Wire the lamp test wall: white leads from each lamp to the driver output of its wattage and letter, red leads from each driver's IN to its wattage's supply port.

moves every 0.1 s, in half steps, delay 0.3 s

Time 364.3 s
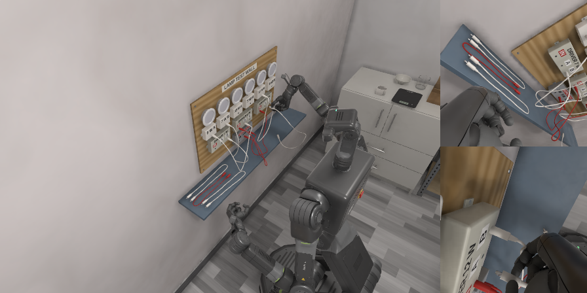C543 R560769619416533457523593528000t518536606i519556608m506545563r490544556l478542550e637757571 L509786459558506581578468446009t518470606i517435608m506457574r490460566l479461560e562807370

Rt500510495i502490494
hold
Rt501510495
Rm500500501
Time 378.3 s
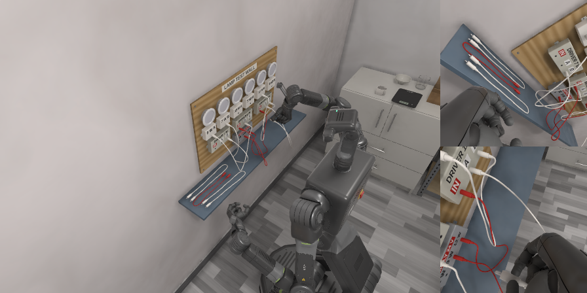C543 R556754569432571483552563557000t518536606i519556608m507545563r490543555l478542550e640738574 L509786459558506581578468446009t518470606i517435608m506457574r490460566l479461560e562807370

R427490515
R435500525500500502500
R439504531
R443506531
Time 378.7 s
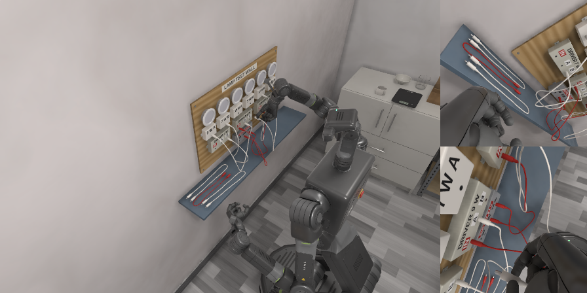C543 R531743562423554465537581544000t518536606i519556608m507545563r490543555l478542550e623738574 L509786459558506581578468446009t518470606i517435608m506457574r490460566l479461560e563807370

R453506528
R471504517
Rt504519489
Rt504515492i504485489m500500499r500501500
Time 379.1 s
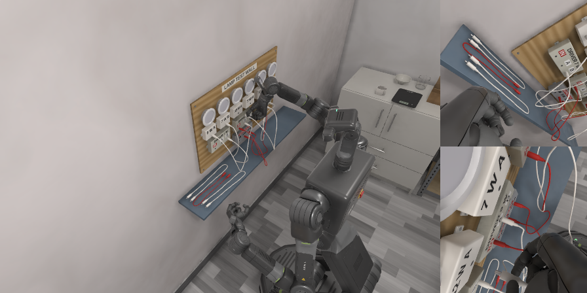C543 R519744567423554465537582544000t518536606i519556608m507545563r490543555l478542550e613737572 L509786459558506581578468446009t518470606i517435608m506457574r490460566l479461560e563807370

Rt503510495i502489492m500501498r500501499l500501500
Rt502508496i502490494m500501499
Ri501490493
Ri498489492r500500501
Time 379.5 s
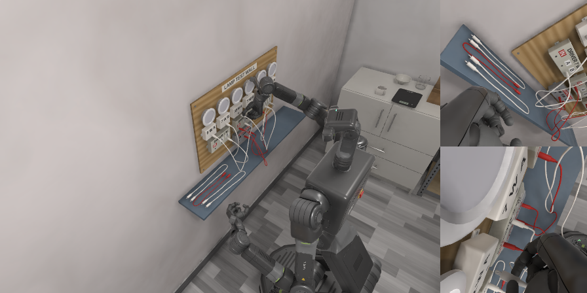C543 R515744569423553465537582544000t518536606i519556608m507545563r490543555l478542550e610736571 L509786459558506581578468446009t518470606i517435608m506457574r490460566l479461560e562807370

hold
hold
Rt504510495m500499501l500499501
hold
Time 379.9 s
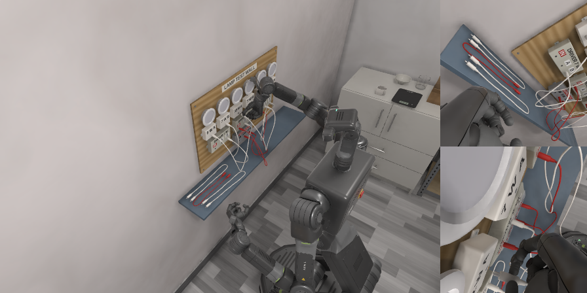C543 R516744569423553465537582544001t518535607i523555608m507546562r490544555l478543550e610737571 L509786459558506581578468446009t518470606i517435608m506457574r490460566l479461560e562807370

hold
hold
hold
hold
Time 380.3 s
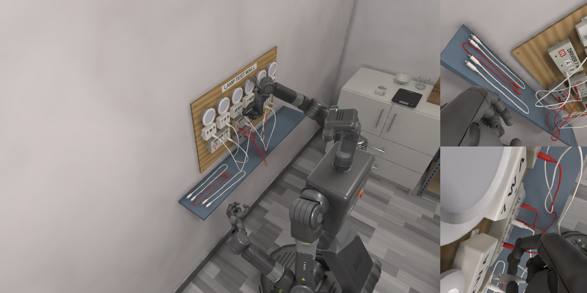C543 R516744569423553465537582544000t518535607i525555607m507545562r490543556l478542551e611737571 L509786459558506581578468446009t518470606i517435608m506457574r490460566l479461560e562807370

hold
hold
hold
hold
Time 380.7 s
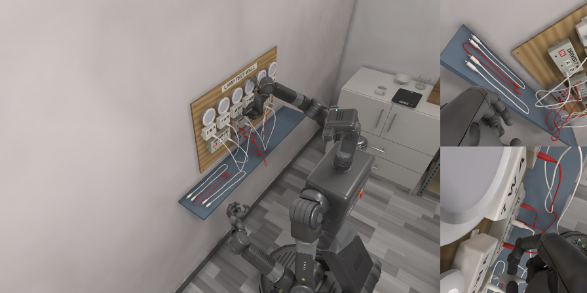C543 R516744569423553465537582544000t518535607i525555607m507545563r490543556l478542551e611737571 L509786459558506581578468446009t518470606i517435608m506457574r490460566l479461560e562807370

hold
hold
hold
Rt505511494i496490494l501500500
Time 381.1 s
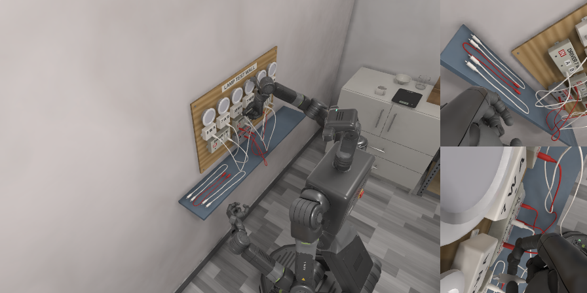C543 R516744569423553465537582544000t518535607i525555607m507545563r490543556l478542551e611737571 L509786459558506581578468446009t518470606i517435608m506457574r490460566l479461560e562807370

hold
hold
hold
hold
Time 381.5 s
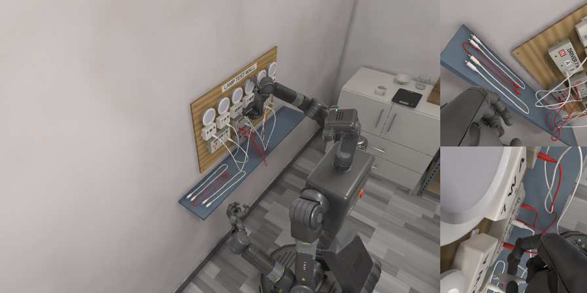C543 R516744569423553465537582544000t518535607i525555608m507545563r490543556l478542551e611737571 L509786459558506581578468446009t518470606i517435608m506457574r490460566l479461560e562807370

hold
hold
hold
R496502500502508494500
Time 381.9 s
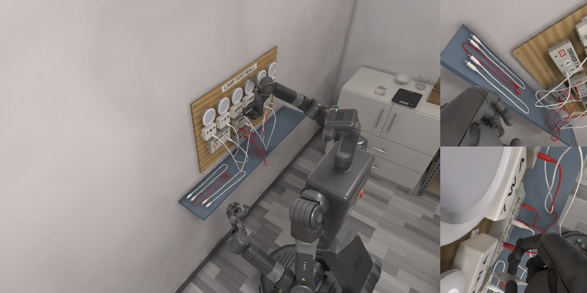C543 R516744569423553465537582544000t519535607i524555608m507545563r490543556l478542551e611737571 L509786459558506581578468446009t518470606i517435608m506457574r490460566l479461560e562807370

R492504500505514486500
R488508497505520480500
R490508500505520480500
R494506500505514486500
hold
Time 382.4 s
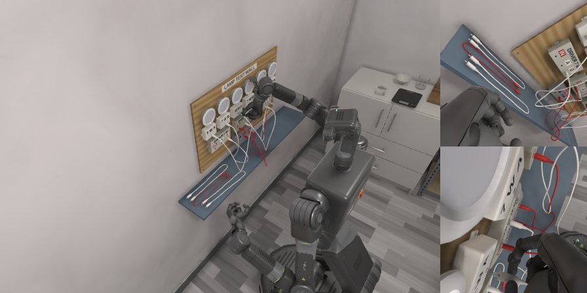C543 R515745570424557470542580544000t519535607i524555608m507545563r490543556l478542551e608735570 L509786459558506581578468446009t518470606i517435608m506457574r490460566l479461560e562807370

hold
hold
hold
hold
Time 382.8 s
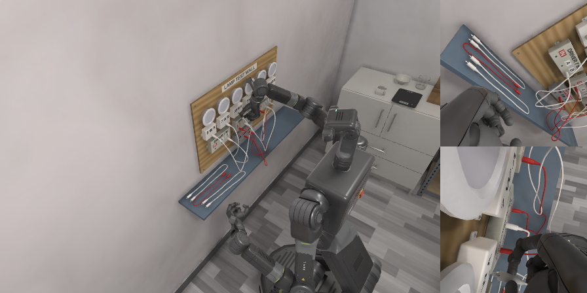C543 R514747570427565478553574541000t519535607i524555608m507545563r490543556l478542551e603733569 L508786459558506581578468446009t518470606i517435608m506457574r490460566l479461560e562807370

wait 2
R498496502
R496496506
R494496508500498500500
R494496508
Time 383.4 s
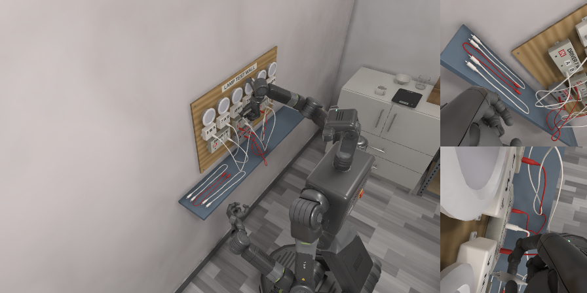C543 R514747570427565478553574541000t519535607i524555608m507545563r490543556l478542551e604733569 L509786459558506581578468446009t518470606i517435608m506457574r490460566l479461560e562807370

hold
Ri497489492
Rt503514492i497487490
R500500502t504513493i499488492
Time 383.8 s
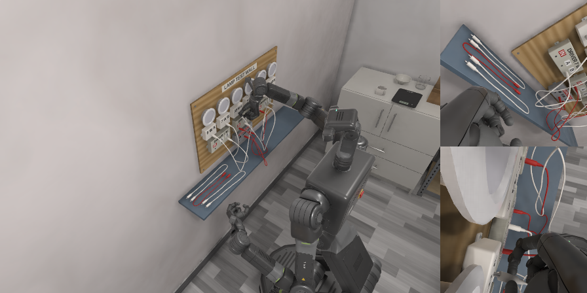C543 R513746571427565477553574542000t519535607i524555608m507545563r490543556l478542551e602732568 L509786459558506581578468446009t518470606i517435608m506457574r490460566l479461560e562807370

Rt504514493i501490494
Rt504516491i502488492
Rt504518490i503486491
Rt505520489i504485490
